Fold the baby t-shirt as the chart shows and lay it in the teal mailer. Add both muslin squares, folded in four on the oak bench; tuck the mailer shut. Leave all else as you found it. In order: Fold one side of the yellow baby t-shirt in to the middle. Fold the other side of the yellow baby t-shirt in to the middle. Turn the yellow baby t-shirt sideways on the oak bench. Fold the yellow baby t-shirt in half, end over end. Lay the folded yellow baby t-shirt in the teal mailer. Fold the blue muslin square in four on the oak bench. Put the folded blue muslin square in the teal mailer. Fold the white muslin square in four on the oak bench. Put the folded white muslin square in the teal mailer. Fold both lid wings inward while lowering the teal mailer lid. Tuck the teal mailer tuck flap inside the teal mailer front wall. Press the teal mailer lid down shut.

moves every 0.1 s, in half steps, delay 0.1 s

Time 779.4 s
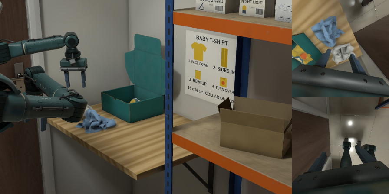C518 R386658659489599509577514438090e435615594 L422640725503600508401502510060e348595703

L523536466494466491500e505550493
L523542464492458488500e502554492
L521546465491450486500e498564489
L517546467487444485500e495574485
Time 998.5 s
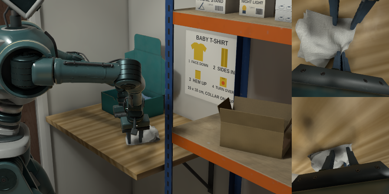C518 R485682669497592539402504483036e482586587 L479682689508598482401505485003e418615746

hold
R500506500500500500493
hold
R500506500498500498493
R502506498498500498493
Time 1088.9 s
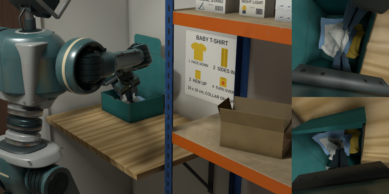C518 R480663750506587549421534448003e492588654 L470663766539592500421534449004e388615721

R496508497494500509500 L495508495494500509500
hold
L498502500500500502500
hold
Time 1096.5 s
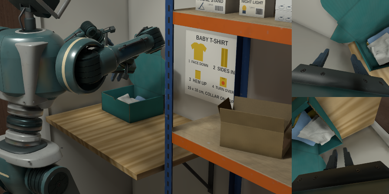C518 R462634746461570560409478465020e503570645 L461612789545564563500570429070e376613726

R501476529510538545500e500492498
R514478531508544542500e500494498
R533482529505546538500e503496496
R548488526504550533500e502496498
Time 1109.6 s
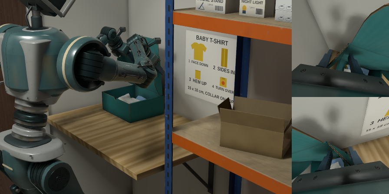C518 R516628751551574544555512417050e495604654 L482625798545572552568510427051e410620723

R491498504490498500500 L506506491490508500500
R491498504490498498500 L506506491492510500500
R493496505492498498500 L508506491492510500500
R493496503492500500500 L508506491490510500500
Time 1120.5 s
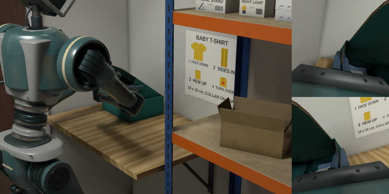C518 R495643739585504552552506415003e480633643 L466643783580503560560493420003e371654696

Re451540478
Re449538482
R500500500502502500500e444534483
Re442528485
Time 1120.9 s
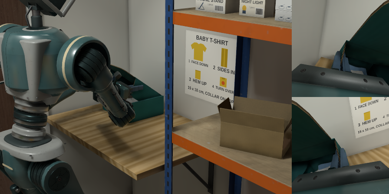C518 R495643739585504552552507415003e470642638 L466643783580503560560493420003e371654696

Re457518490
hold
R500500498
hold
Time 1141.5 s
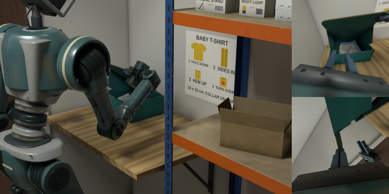C518 R476622733449506586450579465002e464648630 L441639748579527555545533417031e345655673

R497510495508500489500e507506483 L505500493507502505540
R497510495509500487500e514506478 L508500491509504508540
R497508495511500486500e509506483 L508500491509504508538
R496510497511500484500 L506498491507504505500
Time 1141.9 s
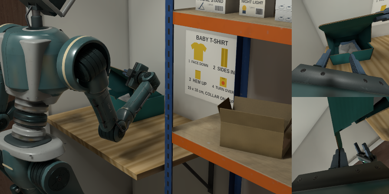C518 R476624732450504586457586471002e466649626 L442639746579528554542540418067e345655673

R496510497511500484500 L506498491507504505500
R496510497511500484500 L506498491509504508500
R496510497511500484500 L508498491511502508500
R498510498512500482500 L508496491509502506500
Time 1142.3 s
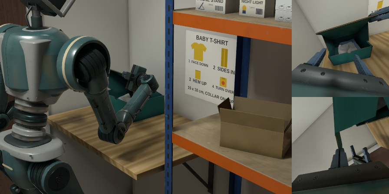C518 R475626731450503586468592478002e465650624 L443639744579529554538548420087e345655674

R498510498512500482500 L508496489509504506500
R496510497514500482500 L506498491509504508500
R496510497514500482500 L505498493509504508500
R498510498514500482500 L505496493509504508500
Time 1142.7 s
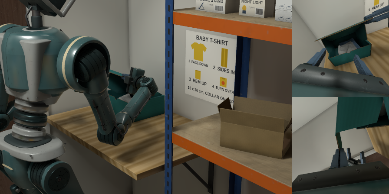C518 R474628731450502587480597486002e464651622 L445638742579529554533555423087e345655675

R498510500512500482500 L505496493509504508500
R498510500512500482500 L505496493509504506500
R498510498514500482500 L505496493509504506500
R498510498514500482500 L505496493509504508500
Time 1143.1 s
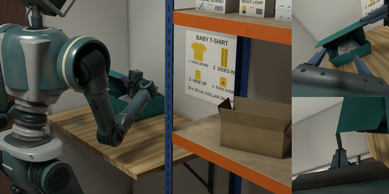C518 R473631730450500587494600496003e464652621 L446637741579529554527562426087e345655676

R498510500512500482500 L505496493509504508500
R500510500512500480500 L505496493511504508500
R500512500514500480507 L503496493511504508500
R500512500514500482500 L503496494509504506500
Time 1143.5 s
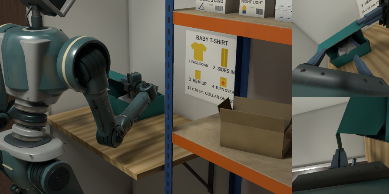C518 R473633730450499587506600504003e464652620 L447636739579530554521568430087e345654678

R500510500512500482500 L505496497509504506500
R500510500512500480500 L505494497509504508500
R500512500514500480500 L503494496509504508500e505500505
R500512500514500482500 L501496496509504508500
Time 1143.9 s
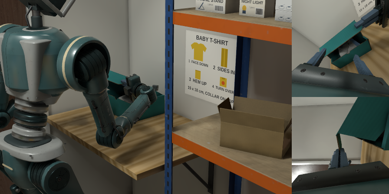C518 R473635730450498587519597513003e463652620 L447635738579531553516574435087e345654680

R502510500512500482500 L500496498509504508500
R502510500512500482500 L502496498509504508500
R502510500514500480500 L504496499504504509500
R502512502514502480500 L504494499502504511500
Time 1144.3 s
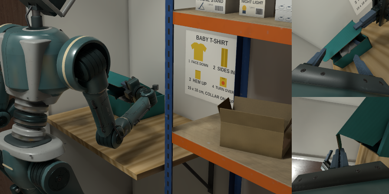C518 R473638730449496586531592522003e463652620 L448634738578533553509578438087e345654683

R504512503512502480500 L504494501502504513500
R504510503512500482500 L506496503502504513500
R504510501512500482500 L507496503502504513500
R504508501512500482500 L507496503500504510500
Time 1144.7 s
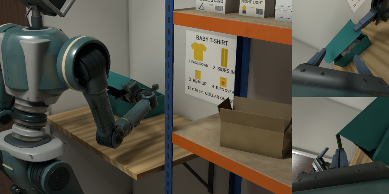C518 R474640731449495586543585530003e464652620 L449633738577539551500580439087e348654690

R504508501511500484500 L507494503500504510500
R504508503509500483500 L507494503502504511500
R504508503509500485500 L509496504500502508500
R502506502509500487500 L509496504500502508500
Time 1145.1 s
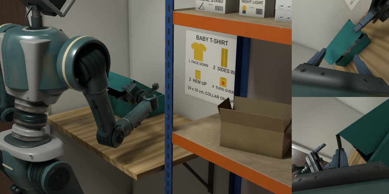C518 R475642731449494586552577537003e464652621 L451632739575544549492580440087e352653695

R502506502509500487500 L507494505500502508500
R504504503509500487500 L507496505501502506500
R504506503507500487500 L507496505501504506500
R502506500507500487500 L507496505501504506500
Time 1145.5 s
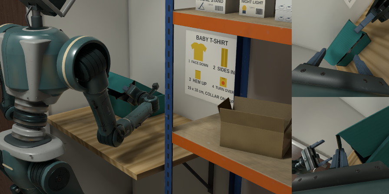C518 R475643732448493585558570541003e465651621 L453631740573548548486580441087e355652700

R502506500507500487500 L507496505501502506500
R504506503506500489500 L509496506501502506500
R504504503506500489500 L509494504500502508500
R504504503506500489500 L507494503500502508500
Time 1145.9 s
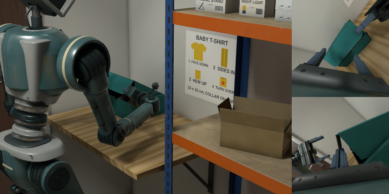C518 R476644732448493585564563545003e465651622 L454630741571552547481579442087e359651704

R504504503506500489500 L507494505501502506500
R502504500506502489500 L507496505501502506500
R502504500506502489500 L507496505501502506500
R504504503506500489500 L507496505501502506500
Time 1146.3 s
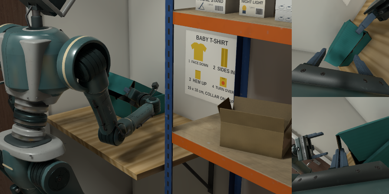C518 R476645732448492585568556547003e465651622 L456629742570555546476578443087e363649708

R504504503506500489500 L507496505501502506500
R504504503506500489500 L509496506501502504500
R502504500506500489500 L507496505501502504500
R502504502506500489500 L507494505501502506500
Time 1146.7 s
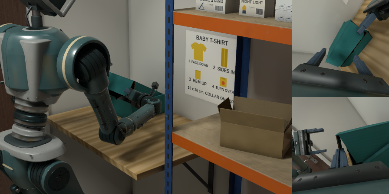C518 R477645733447492584572549550003e466650623 L458628744568557546472578444087e366648710

R504504503506500489500 L507494505501502506500
R504504503504500491500 L507496505501502506500
R504504503504500491500 L507496505499504506500
R504504501506500489500 L507496505499504506500
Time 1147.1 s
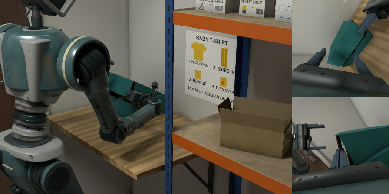C518 R478646733446492584574542552003e467650624 L459627745566561544467576445087e369646714

R504502501504500491500 L505496505501502504500
R502502500 L504498501
hold
L500500500
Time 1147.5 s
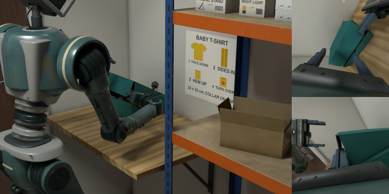C518 R478646734446492584576538553003e467650625 L460627745565562544465576445087e370645715

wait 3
L506502503499502504500
L513506507498504510500
L520510510499506514500
L522512512499506516500
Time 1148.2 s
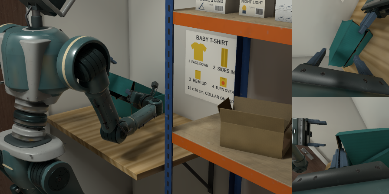C518 R478646734446492584576539553003e467650625 L463628747562566542459573446087e374643717

L522516512499506518500
L522518512499508518500
L522520514499508518500
L520520514499508518500
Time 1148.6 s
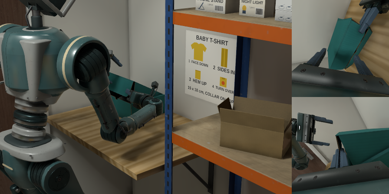C518 R478646734446492584576539553003e467650625 L467631749556573539448567448087e380639721

L518522512497508518500
L516524511495506517500
L516528511493506517500
L514532511493506517500
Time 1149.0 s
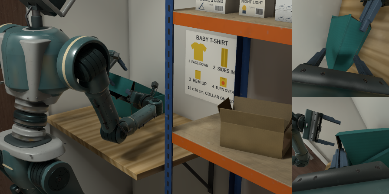C518 R478646734446492584576539553003e467650625 L471636752547581534437558449087e385635724

L511528508493504513500
L507522505496502509500
L504512503497502506500
hold
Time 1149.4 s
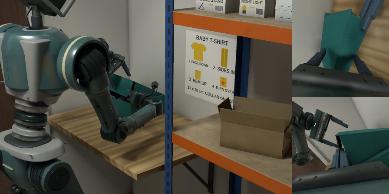C518 R478646734446492584576539553003e467650625 L473642754540587529430549448087e388633725

L500498500500500500500
hold
L500500500500500500497
L500500500500500500496
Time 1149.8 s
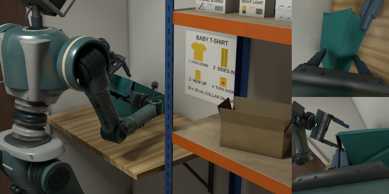C518 R478646734446492584576539553003e467650625 L473642754540587529430549448084e388633725

L500500500500500500497
hold
L500500500500500500497
hold
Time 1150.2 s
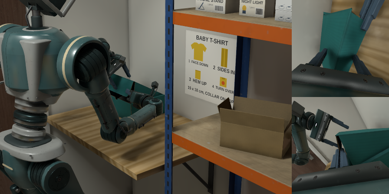C518 R478646734446492584576539553003e467650625 L473642754540587529430549448078e388633725

L500500500500500500497
hold
L500500500500500500497
hold
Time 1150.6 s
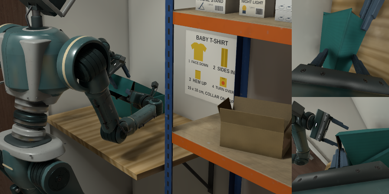C518 R478646734446492584576539553003e467650625 L473642754540587529430549448072e388633725

L500500500500500500497
hold
L500500500500500500497
hold
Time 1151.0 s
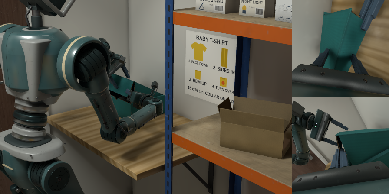C518 R478646734446492584576539553003e467650625 L473642754540587528430549448067e388633725

L500500500500500500497
hold
hold
hold
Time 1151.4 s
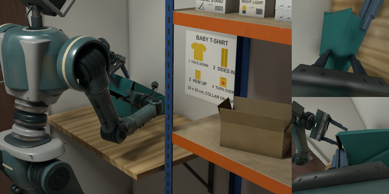C518 R478646734446492584576539552002e467650625 L473642754540587528429549448064e388633725

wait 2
R498500500502500498510
R498500500502500498508
hold
R502500500 L502502502
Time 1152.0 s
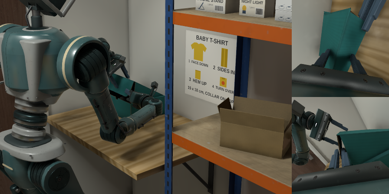C518 R478646734446492584576538553010e467650625 L473642753540587528429549448064e388633725

R505500497
R508500489
R512500482
R517500475
